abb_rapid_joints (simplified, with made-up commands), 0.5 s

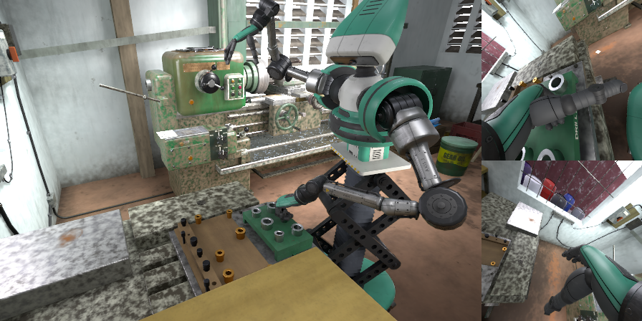R joints 108 47 -49 103 77 -115 47, 454 -203 587, 1 0 -100, 100 0 1, 96, tips 15 -12 123, 21 106 124, 4 106 125, -13 107 122, -28 104 102. L joints -4 55 -32 130 32 -48 6, 324 129 48, 2 -1 -100, -71 71 -1, 6, tips 119 -11 57, 20 -31 96, 6 -33 94, -9 -31 94, -21 -38 54. Torso joints 256. Base. Camera 581 959 683, -9 -90 -42, -99 10 -1
T_ROB_R: MoveAbsJ [108.5,46.6,-48.7,102.7,77.1,-114.8,47.1], v10, fine, tool0;
T_ROB_R: g_MoveTo 96.0;
T_ROB_R: Set_thumb [14.9,-12.0,123.1];
T_ROB_R: Set_index [21.1,105.6,124.2];
T_ROB_R: Set_middle [3.9,106.3,125.3];
T_ROB_R: Set_ring [-12.6,106.7,121.6];
T_ROB_R: Set_little [-28.2,104.4,102.2];
T_ROB_L: MoveAbsJ [-4.0,54.8,-32.0,129.7,32.1,-47.6,5.9], v10, fine, tool0;
T_ROB_L: g_MoveTo 5.7;
T_ROB_L: Set_thumb [119.2,-11.1,57.3];
T_ROB_L: Set_index [19.6,-30.7,95.7];
T_ROB_L: Set_middle [6.0,-33.0,94.0];
T_ROB_L: Set_ring [-9.0,-31.5,94.4];
T_ROB_L: Set_little [-20.5,-37.6,54.0];
Set_torso [255.8];
Set_base [0.0,0.0,0.0];

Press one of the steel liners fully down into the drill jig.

T_ROB_R: MoveAbsJ [108.6,46.2,-48.9,102.1,76.8,-114.7,46.8], v10, fine, tool0;
T_ROB_L: MoveAbsJ [-3.9,53.7,-33.2,127.0,31.9,-46.3,4.7], v30, fine, tool0;
T_ROB_L: g_MoveTo 11.6;
T_ROB_L: Set_thumb [119.4,-11.3,57.3];
T_ROB_L: Set_index [20.4,-36.8,103.3];
T_ROB_L: Set_middle [4.8,-40.0,103.3];
T_ROB_L: Set_ring [-11.1,-43.3,106.6];
T_ROB_L: Set_little [-20.8,-37.5,54.0];
Set_base [0.1,0.0,0.0];
